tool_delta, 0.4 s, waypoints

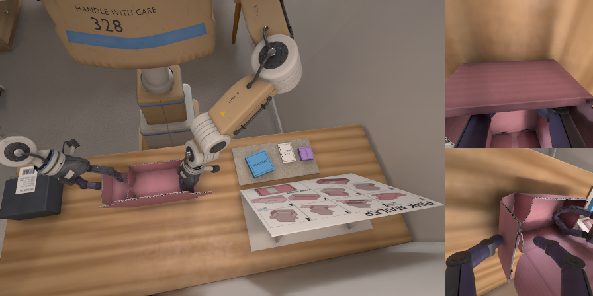R -278 659 155, 55 83 -9, 82 -52 24, 45, tips 0 -32 146, 0 30 147. L -81 737 171, -29 95 -15, 20 -9 -97, 0, tips 0 4 144, 0 -6 144. Base. Camera 754, 7 92 38, 100 -7 0

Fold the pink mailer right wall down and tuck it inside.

R495546503500501499497t500503500i500500500 L506495511501501500500t500472481i500541469 B500500500
